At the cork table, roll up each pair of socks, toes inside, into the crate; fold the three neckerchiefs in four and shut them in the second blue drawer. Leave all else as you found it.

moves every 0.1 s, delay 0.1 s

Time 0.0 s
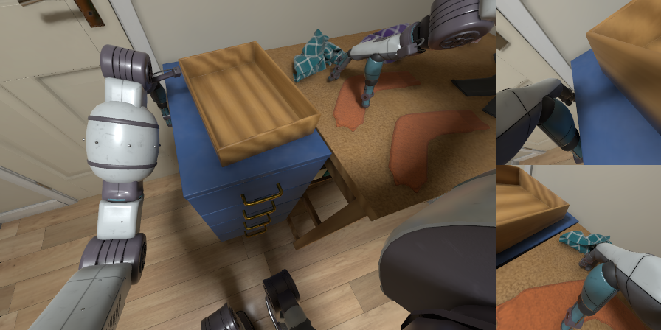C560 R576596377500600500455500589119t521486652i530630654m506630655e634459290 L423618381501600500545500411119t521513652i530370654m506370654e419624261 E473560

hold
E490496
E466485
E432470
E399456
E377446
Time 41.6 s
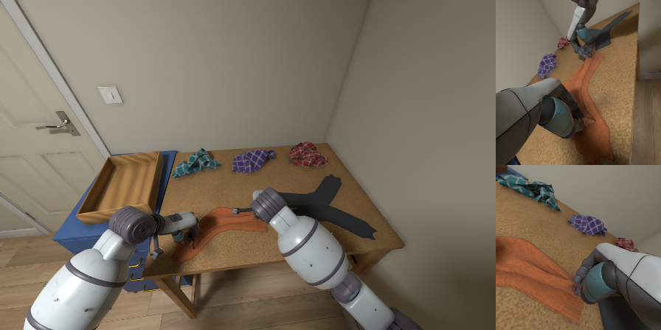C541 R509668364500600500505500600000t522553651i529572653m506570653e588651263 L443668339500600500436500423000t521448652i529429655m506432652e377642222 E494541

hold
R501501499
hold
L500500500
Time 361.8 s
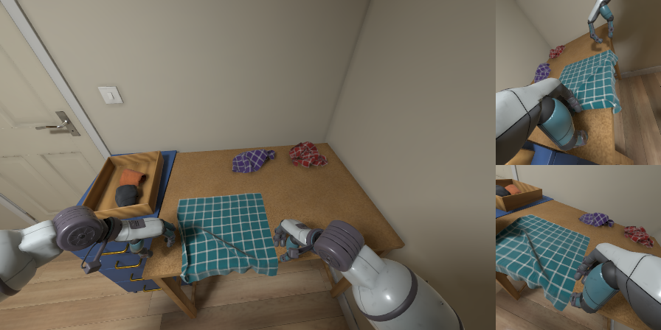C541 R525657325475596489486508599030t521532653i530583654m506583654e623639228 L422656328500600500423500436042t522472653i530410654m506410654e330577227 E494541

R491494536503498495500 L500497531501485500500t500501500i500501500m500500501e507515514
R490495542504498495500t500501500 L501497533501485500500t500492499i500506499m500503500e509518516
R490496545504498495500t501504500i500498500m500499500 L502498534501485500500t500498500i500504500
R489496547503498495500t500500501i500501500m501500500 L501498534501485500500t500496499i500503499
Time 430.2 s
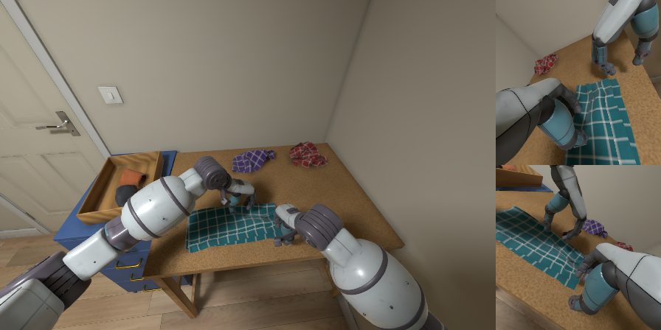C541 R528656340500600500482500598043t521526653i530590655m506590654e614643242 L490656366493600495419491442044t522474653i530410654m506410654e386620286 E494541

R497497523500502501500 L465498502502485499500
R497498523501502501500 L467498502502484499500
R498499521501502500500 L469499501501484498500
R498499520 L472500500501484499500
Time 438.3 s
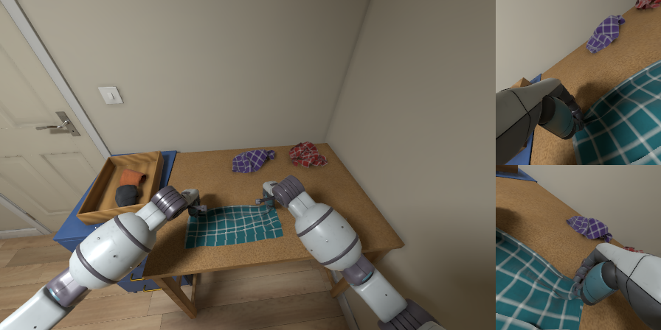C541 R521671381500600500487500599000t523553650i530571654m506571653e594647268 L441670371500600500507500400000t521448651i529432654m506434652e370628254 E494541

R499477500 L500479500501499501500
R500476498501500500500 L500477498502500501500
R501477496i499486495m501494498 L500477496502500500500
R501477494502500500500 L500478495502500500500
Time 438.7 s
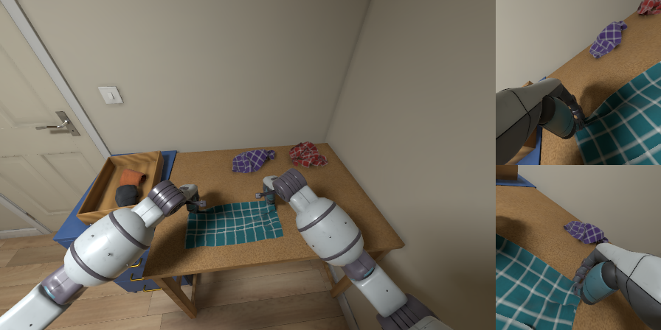C541 R520662380500600501487499599000t523553650i530571654m506571653e595645270 L441662370499600502508502400000t522448651i531433654m506434653e369627256 E494541

R501477494502500500500t501516493m501493497 L500478494502500500500
R501478493502500500500t501517493i500485494 L500478493502500500500
R501477493502500500500 L500478493502500500500e493493500
R501477493502500500500 L500478494502500501500e493492501
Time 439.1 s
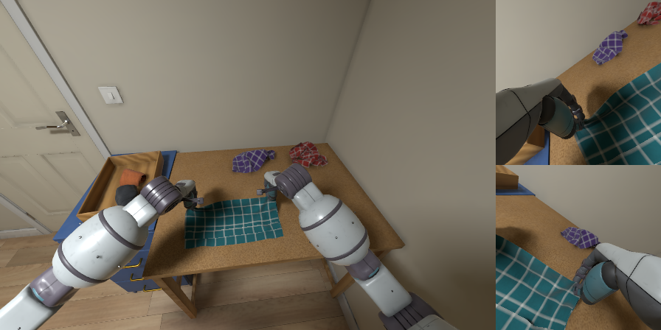C541 R521653378500600504487496599000t523553651i530571654m506570653e596645271 L441653368500600505508505400000t522448651i531433654m506434653e367625255 E494541

R501477493502500501500 L501478494502500501500e494493502
R501478494502500501500 L501478495502500500500
R500478496502500500500 L500477496502500500500
R500476498502500500500 L499476498502500500500
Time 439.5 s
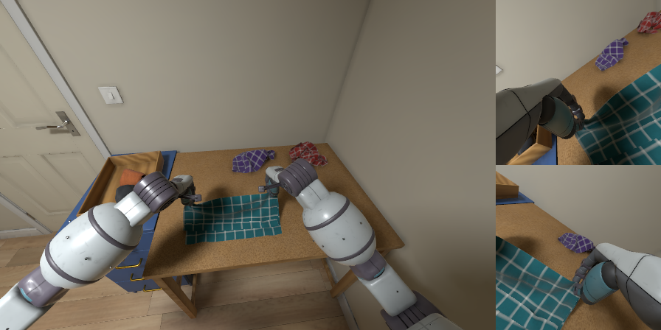C541 R521643376499600508487492599000t523553651i531571654m506570653e597644272 L441644366499600508508508401000t522448651i531433654m506434653e364623256 E494541

R500477499502500500500 L500477499502500500500
R500478499503500500500 L500478500502500500500
R500477499503500500500 L500477500503500501500
R500476499502500501500 L500477500503500501500
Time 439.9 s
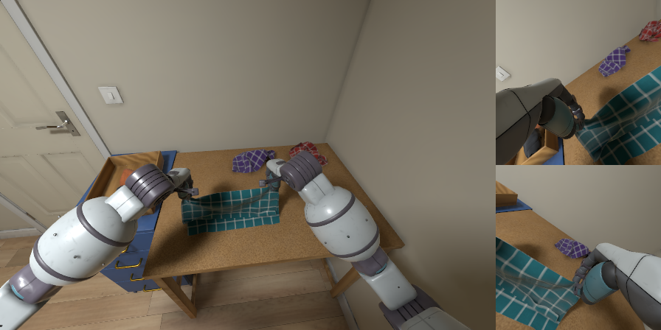C541 R521634375499599512487488598000t523553651i531571654m506570653e597642275 L441634366499599512508512401000t522448651i531433654m506434653e363621257 E494541

R500476500502500501500 L501476500503500500500
R500477500502500500500e501494511 L500476500502500500500
R500476500503500500500e502493511 L500477501502500500500
R501476500503500500500 L500477502502500500500
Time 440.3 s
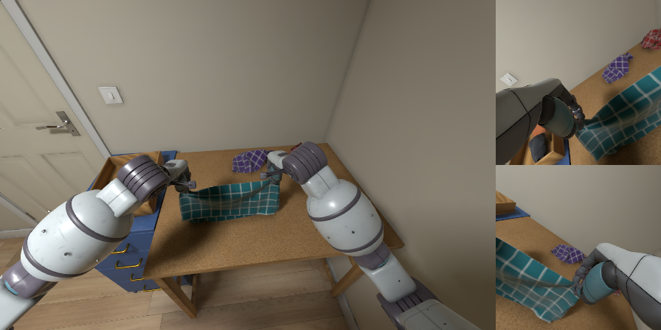C541 R521624375498599515487485598000t523553651i531571654m506570653e597640279 L441624366498599516508516402000t522448651i531433654m506434653e363619260 E494541

R501478500 L500477502503500500500e497492509
R500481500502500500500 L500481502
R500487499 L500487501
L500493501501500500500
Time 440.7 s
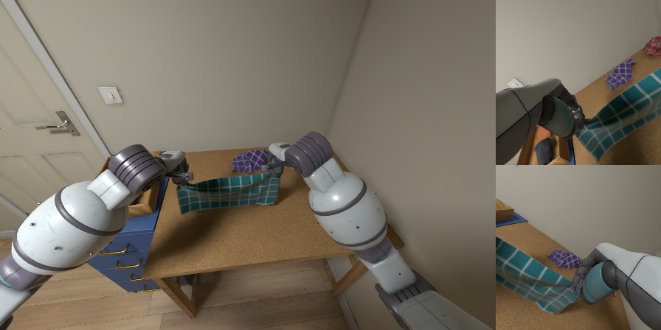C541 R521615375498598519487481597000t523553651i531571654m506570653e597638283 L441615366498598519508519402000t522448651i531433654m506434653e362616263 E494541

R500498500
hold
hold
hold
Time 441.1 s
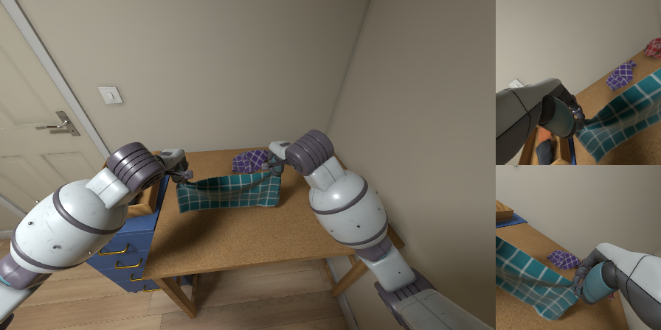C541 R521614375498598519487481597000t523553651i531571654m506570653e597637284 L441614367498598520508520402000t522448651i531433654m506434653e362615264 E494541

hold
hold
hold
hold
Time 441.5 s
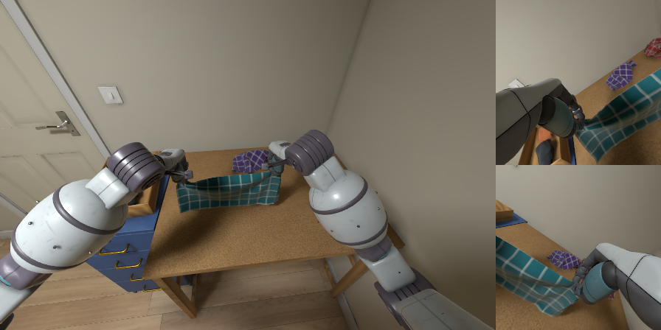C541 R521614375498598519487481597000t523553651i531571654m506570653e597637284 L441614367498598520508520402000t522448651i531433654m506434653e362615264 E494541

hold
hold
hold
hold
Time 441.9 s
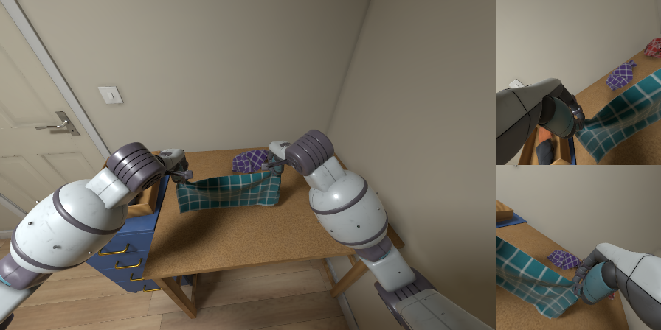C541 R521614375498598519487481597000t523553651i531571654m506570653e597637284 L441614367498598520508520402000t522448651i531433654m506434653e362615264 E494541

hold
hold
hold
hold
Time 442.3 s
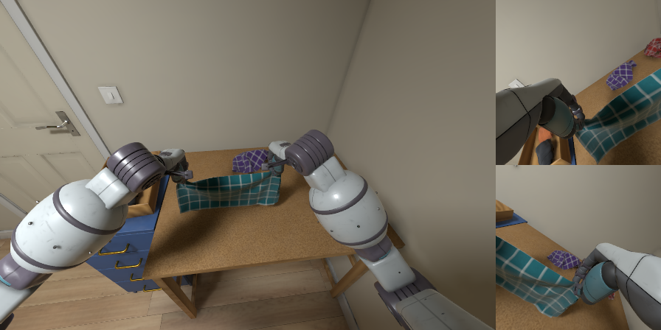C541 R521614375498598519487481597000t523553651i531571654m506570653e597637284 L441614367498598520508520402000t522448651i531433654m506434653e362615264 E494541

hold
hold
R497498505501499501500 L498499500501499500500
R494497511502497501500 L495497501501498500500
R490496518503495501500 L492496502502497501500
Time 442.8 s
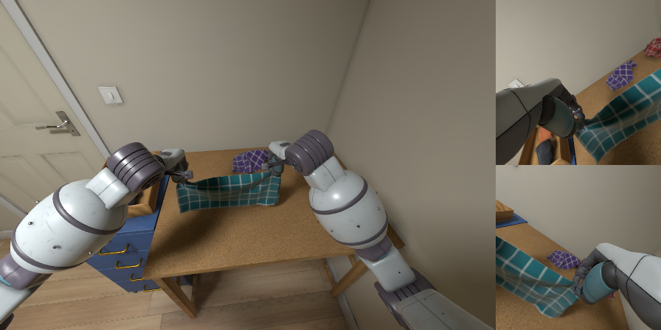C541 R521614376497598519486481597000t523553651i531571654m506570653e597637284 L441614367498598520508520402000t522448651i531433654m506434653e362615264 E494541

R488496521503494501500 L491495503503496501500
R487495522504494502500 L491496503504496501500
R487496522504494502500 L491496503504496500500
R487498521504494501500 L491497503503496500500
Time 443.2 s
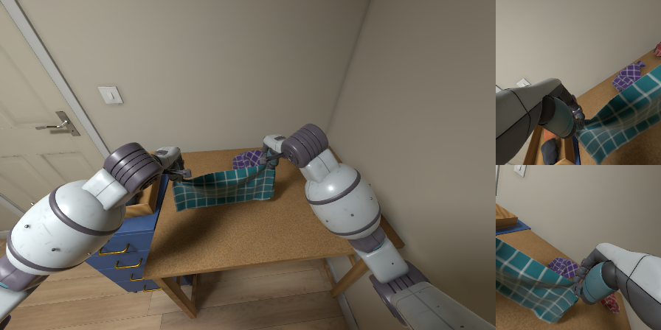C541 R516612384494597523479477595000t523553651i531571654m506570653e594636288 L438612368496597524513524404000t522448651i531433654m506434653e361615263 E494541

R487497521504494501500 L491497503503496501500
R487498521504494502500 L491498503504496501500
R487500521504494502500 L491499503504496501500
R486500520504494502500 L491500502504496501500
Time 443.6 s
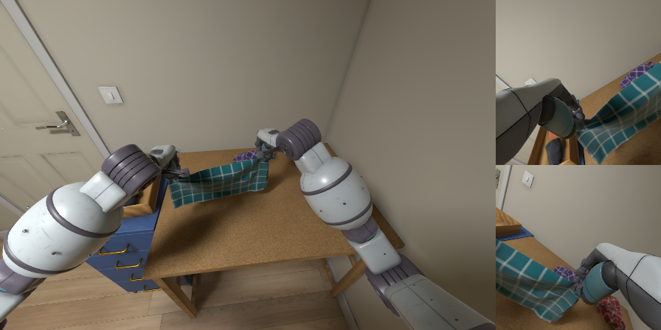C541 R511611393491596527472472592000t522553651i531571654m506570653e592634292 L434611369494596528518529406000t522448651i531433654m506434653e360615261 E494541

R486499520504494501500 L492500502503496501500
R485500520504494501500 L492501502503496501500
R485500521503494501500 L492500503503496500500
R483501522502494501500 L492501504502496500500
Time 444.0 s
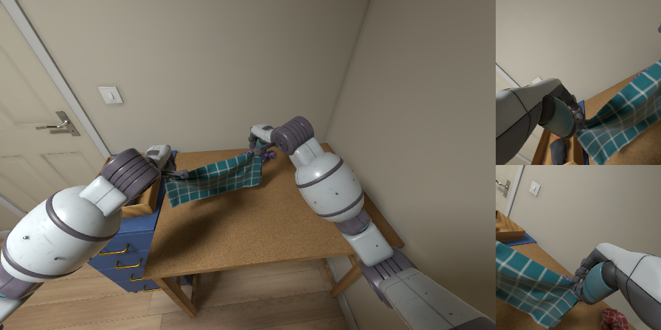C541 R505611401487594531465467587000t522553651i531571654m506570653e589633295 L430611370492594532523533408000t522448651i531433654m506434653e360616259 E494541

R482502523502494501500 L492502504501495501500
R479504524502494501500 L491504504501495501500
R479505524502495501500 L491505503501496501500
R478506524501495501500 L491506503501496500500
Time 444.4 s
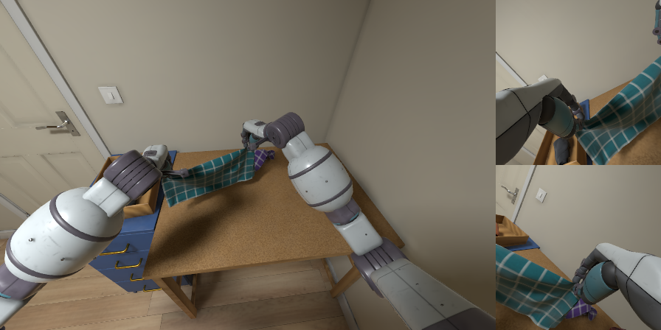C541 R497612411484594532458465583000t522553651i531571654m506570653e584630301 L427612372489594533528535411000t522448651i531433654m506434653e361617259 E494541

R479507523501495501500 L491507503501495500500e499500497
R480508522501494501500 L492508503502495501500
R482508520502494501500 L493508503502496501500
R484510517502495501500 L495510502501496500500
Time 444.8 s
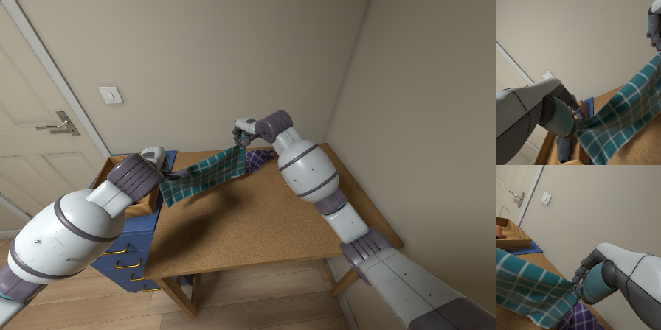C541 R489615420481593531452463580000t522553651i531571654m506570653e578627307 L423615374486593534534537414000t522448651i531433654m506434653e361617258 E494541

R487509514502495501500 L495509502501496500500t503480492
R491510509501495501500 L496509502501496501500
R496510505501495501500 L498511500501496501500
R501512499 L502512497
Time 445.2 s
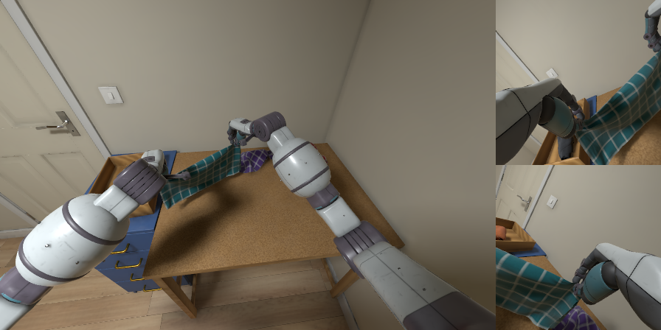C541 R483618426478592531446462575000t522553651i531571654m506570653e575626310 L421619374484592535538538416000t522448652i531433654m506434653e362620256 E494541

R505514494 L507514493m500505498
R510517488 L511516488
R513519485 L513519484i498516494
R516520483 L515521483e504509489
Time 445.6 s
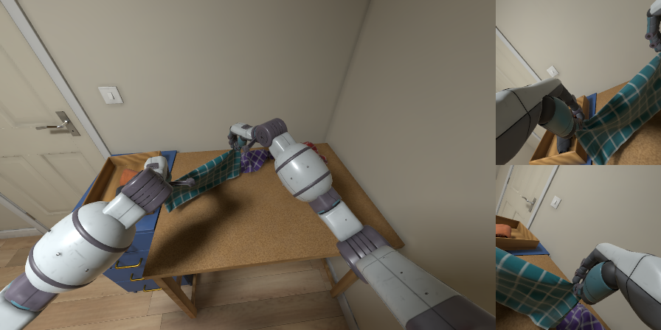C541 R484624424476592531445461573000t522553651i531571654m506570653e578628306 L423624372483592535540539417000t522447652i531433654m505434653e364623254 E494541

R515520482 L515520483e504509490
R514520483 L515520483t503479492i499517493m501505498e505509490
R513519485 L513519484e505509490
R513517486 L513517485t503479491
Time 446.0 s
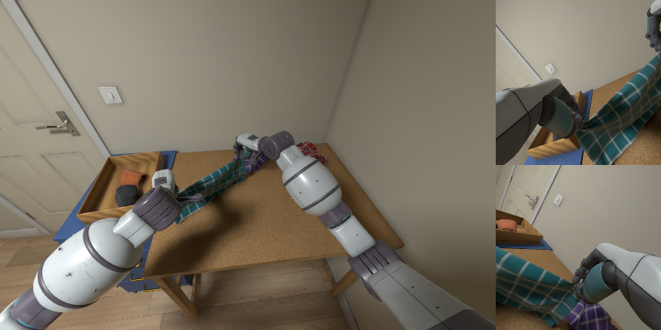C541 R490632417476592531445461573000t522553651i531571654m506570653e584633298 L429632365483592535540539417000t521448652i530433655m505434653e365626249 E494541

R513518485 L512517485t503479491i498518493m501506497
R513518485 L513518485
R512517485 L513518485t503478491
R513517486 L513517485
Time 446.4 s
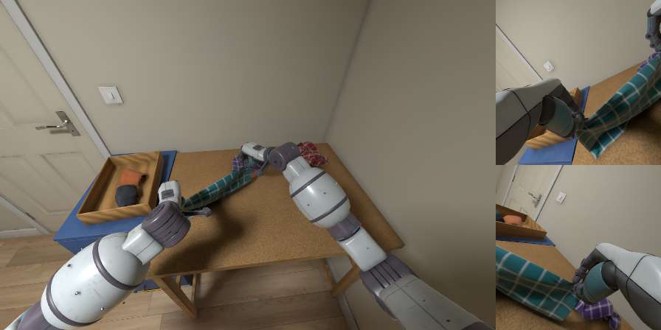C541 R495639411476592531445461573000t522553651i531571654m506570653e590636290 L434639359483592535540539417000t521447652i529433655m506434653e367630245 E494541

R513518485 L513517485
R513518485 L513517485i500519492m500507497e505506491
R513517485 L513518485e505506491
R513517485 L513517485e506507491
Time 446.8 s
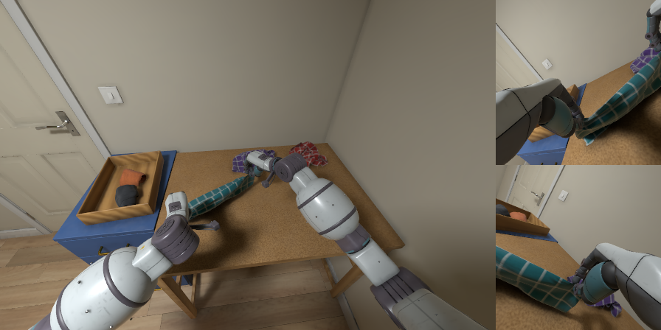C541 R501647405476592531445461573000t522553651i531571654m506570653e595639283 L439647353483592535540539417000t521447652i528433655m506434654e370634240 E494541

R513518484 L513518485m501507497e507508490
R513517485500499500500 L513517485
R513516485 L512516485
R513518485 L513518484
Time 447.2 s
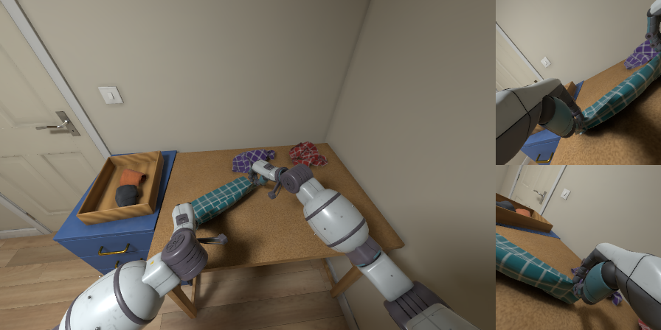C541 R506653399476592531445460573000t522553651i531571654m506570653e601640275 L444653347483592535540539417000t520448652i528433655m505434654e373637237 E494541

R513517485 L513517485
R513517485 L513517485
R513517485 L513517485e506506491
R513517485 L513517485e506506492
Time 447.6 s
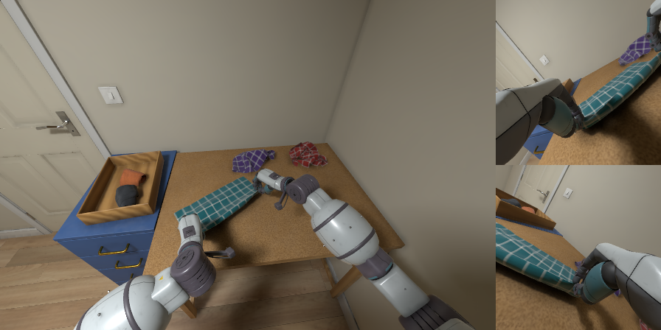C541 R511660393476592531444460573000t522553651i531571654m506570653e606641267 L450661341483592535540539417000t520448652i528433655m505434654e376640232 E494541

R512516486 L512516485
R510513488 L510513488
R507509492 L507509492
R504505496 L504505496
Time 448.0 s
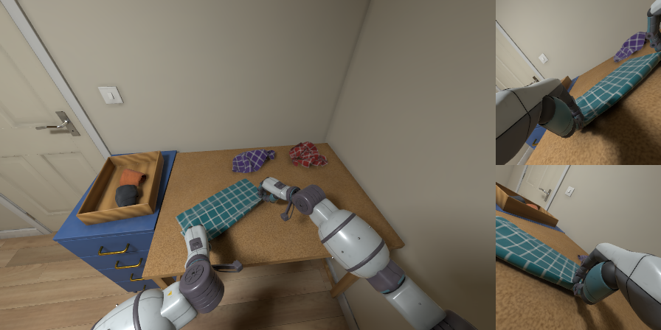C541 R516667387476592531444460573000t522553651i531571654m506570653e611641260 L454667335482592535540539417000t520448652i528433655m505434654e379642228 E494541

hold
L500500500
hold
R499499501 L499499500
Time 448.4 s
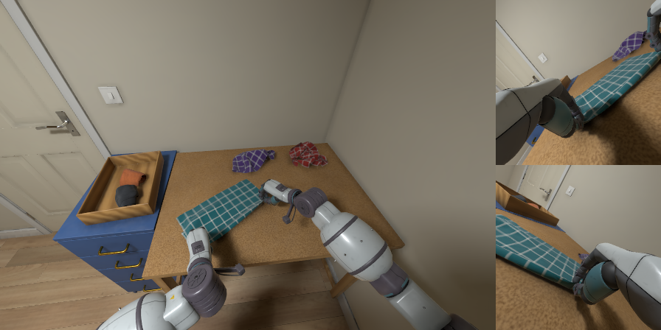C541 R517668386476592531444461573000t522553651i531571654m506570653e612641259 L455668334483592535540539417000t520448652i528433655m505434654e379643227 E494541

R496494504 L496495505
R493489508500501500500 L492489510
R489483513 L488483515500500499500
R486480515500501499500 L485480517499501499500e488490513
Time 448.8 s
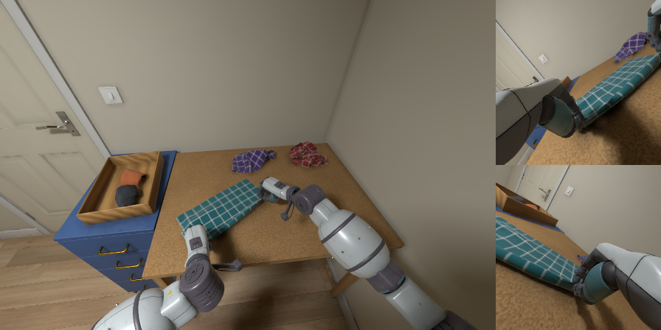C541 R515665388476592531445461573000t522553651i531571654m506570653e610641261 L453665336483592535540539417000t520448652i528433655m505434654e379642228 E494541

R485477517500501499500 L483477519e486488515
R485477516 L483476520e487488515
R486476517500502500500 L483477519e489489514
R486476516 L484476519500501500500
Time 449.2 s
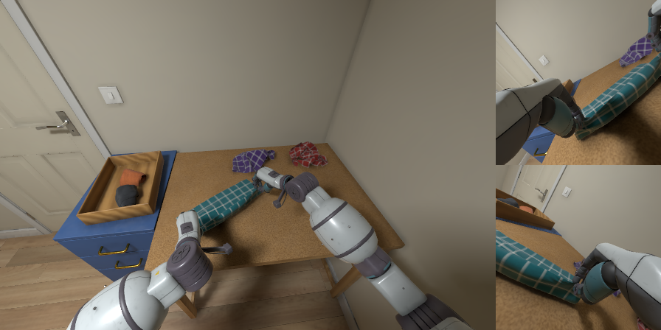C541 R509656395477592531445461574000t522553651i531571654m506570653e605641269 L447656344484592535540538417000t520448652i528433655m505434654e374638234 E494541

R485477516 L484476518
R486475517500501500500 L484475519
R486474517 L484475518
R486473517500501500500 L484474518e490488514
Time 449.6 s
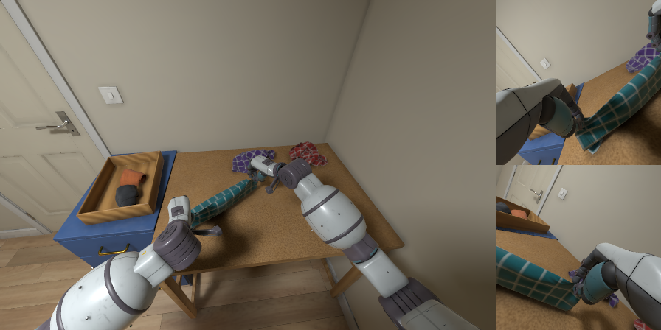C541 R503646402477592531447461575000t522553651i531571654m506570653e598640278 L440646351484592535539538416000t520448652i528433655m505434654e370634240 E494541

R486473517501501500500 L485473517501501500500e489487515
R486473517 L485472518e490487515
R486475516500501500500 L485475518e492488514
R486474516 L484475519
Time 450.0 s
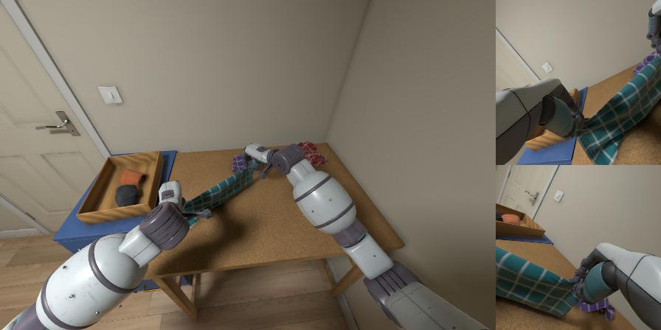C541 R498635408478592532448461576000t522553651i531571654m506570653e591638287 L434635358484592535538539416000t520448652i528433655m505434654e366629245 E494541

R486479515500502500500 L483480519500501500500
R486483515 L483482520
R486484514500503500500 L482483521500502500500
R487486513500505500500 L481486522500503500500
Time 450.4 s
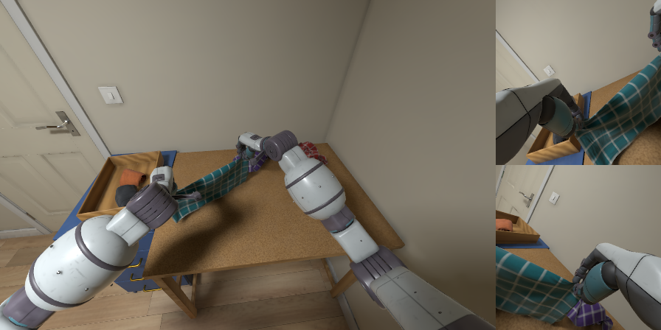C541 R492627415479592532449461577000t522553651i531571654m506570653e584634296 L428627367485592535537538416000t520448652i528433655m505434654e364624250 E494541

R487487512501506500500 L480487523500503500500
R488488513501505500500 L479489524500503500500e489485507
R488490512500505500500 L479489526501503500500e489484507
R489491512500505500500 L479492526501503500500
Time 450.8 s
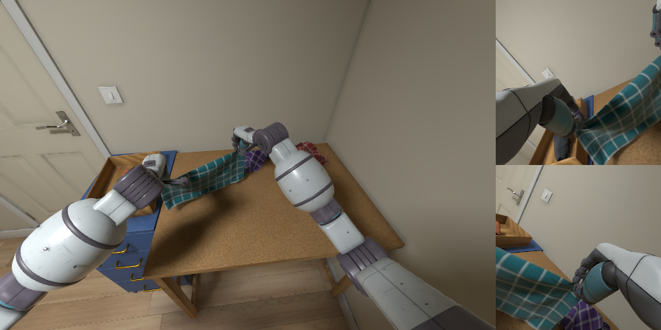C541 R487622420481592534455461580000t522553651i531571654m506570653e577633301 L420622376486592535533538414000t520448652i528433655m505434654e360619253 E494541

R491493509501505499500 L482494521
R494497506 L487496514500502500500
R496499502500502500500 L494498507
hold
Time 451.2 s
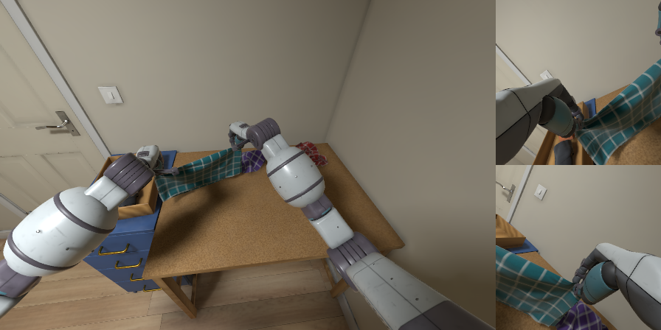C541 R484620423483592535459461583000t522553651i531571654m506570653e570632304 L413620384487592536531538413000t520448652i528433655m505434654e357615255 E494541

hold
L501500500
hold
hold
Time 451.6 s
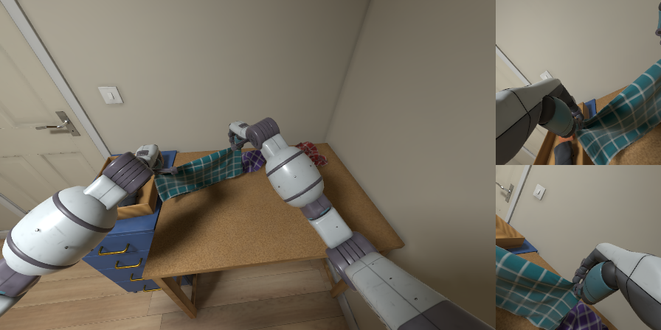C541 R484620423483592535460461583000t522553651i531571654m506570653e569632305 L413620384487592536531539413000t520448652i528433655m505434654e357614256 E494541

hold
hold
hold
hold
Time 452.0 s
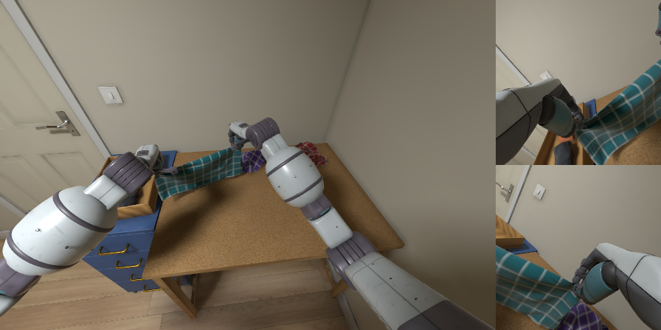C541 R484620423483592535460461583000t522553651i531571654m506570653e569632305 L413620384487592537531539413000t520448652i528433655m505434654e357614256 E494541

hold
hold
hold
hold
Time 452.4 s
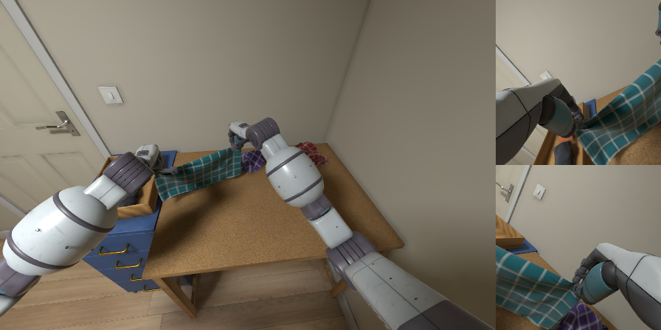C541 R484620423483592535460461583000t522553651i531571654m506570653e569632305 L413620384487592537531539413000t520448652i528433655m505434654e357614256 E494541

hold
hold
hold
hold
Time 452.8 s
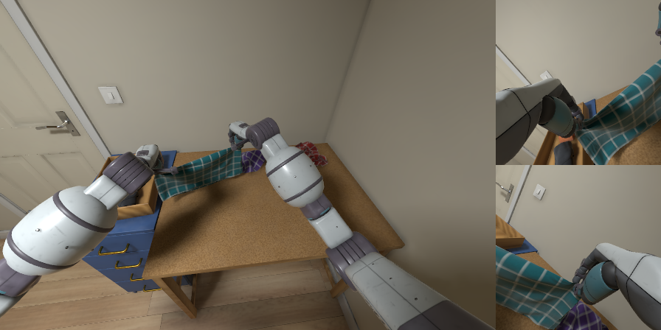C541 R484620423483592535460461583000t522553651i531571654m506570653e569632305 L413620384487592537531539413000t520448652i528433655m505434654e357614256 E494541

hold
hold
hold
hold
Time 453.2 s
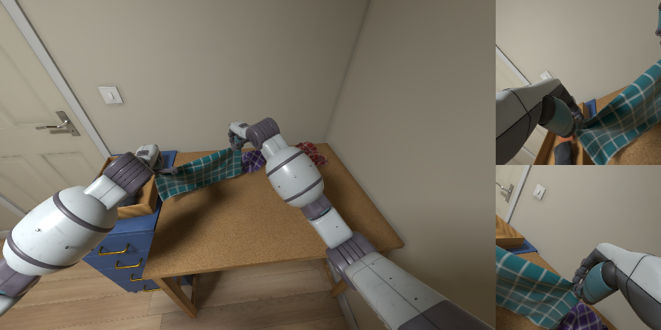C541 R484620423483592535460461583000t522553651i531571654m506570653e569632305 L413620384487592537531539413000t520448652i528433655m505434654e357614256 E494541

hold
hold
R504497496 L504498495
R509494491 L508495490
R513492485 L513492485500501500500
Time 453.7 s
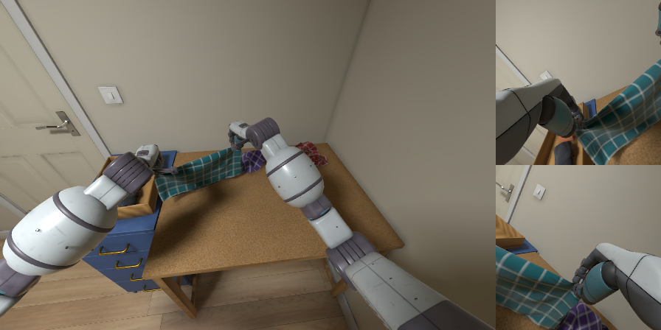C541 R484619423483592535460461583000t522553651i531571654m506570653e570632304 L414619384487592536531539413000t520448652i528433655m505434654e357615255 E494541

R516492481 L515491481
R516493479 L516492480
R515493479 L516494480
R515495480 L516495480500501500500e499500498
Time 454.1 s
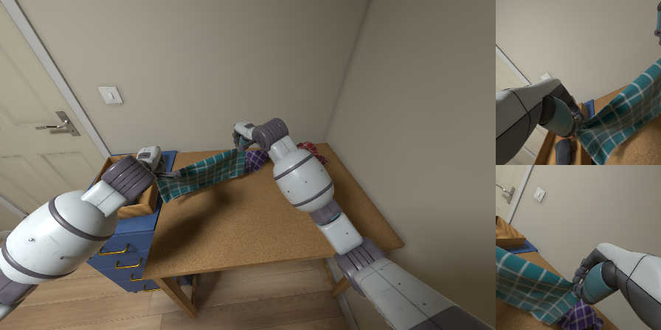C541 R490616416483592535460461583000t522553651i531571654m506570653e576634301 L419616377488592537530539413000t520448652i528433655m505434654e357615254 E494541

R515495480500499500500 L515496480
R515496480m500494498 L514496479
R514497479 L515497479499501500500
R515498479 L515497479
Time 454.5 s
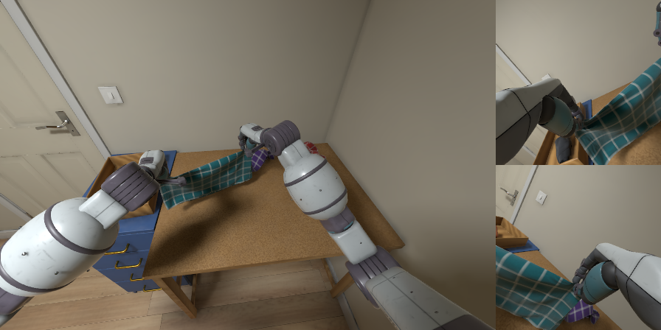C541 R496614408483592536460460583000t522553651i531571654m506570653e582635296 L425614369488592537529539413000t520448652i528433655m505434654e357616253 E494541

R515498479 L514498480
R514499480 L514499479
R513500479 L514500479500501500500e501502496
R514500477499500499500 L514501477499501500500
